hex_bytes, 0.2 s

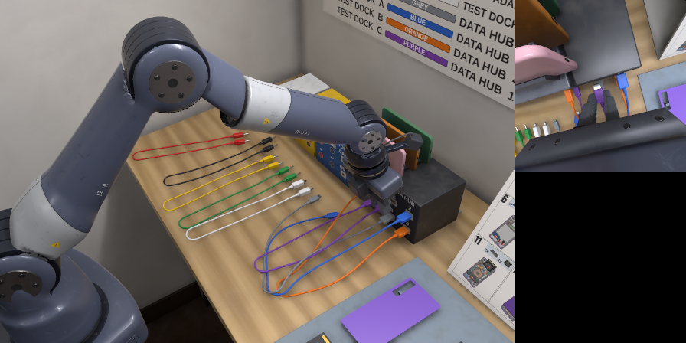R 176 690 665, 25 96 14, 50 0 -87, 16. Camera 771, -6 66 75, 100 9 0

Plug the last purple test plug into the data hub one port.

8357FF80E800800800FFF
